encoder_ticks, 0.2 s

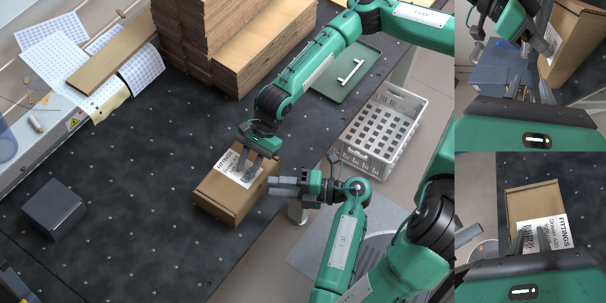R joints 75 14 -94 91 80 -47 -8, 552 153 945, 6 59 -81, 100 -10 0, 28. L joints 20 35 -71 133 -54 -101 -17, 457 185 991, 93 33 -13, -15 3 -99, 40. Torso joints 702. Base. Camera 168 876 2308, 28 -46 -84, -87 -50 -2
2904,2212,981,3088,2961,1515,1955,28,2273,2450,1245,3564,1436,903,1854,40,702,0,0,2048

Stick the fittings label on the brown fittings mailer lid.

2906,2212,982,3088,2966,1509,1955,28,2274,2450,1245,3564,1436,902,1853,40,702,0,0,2048
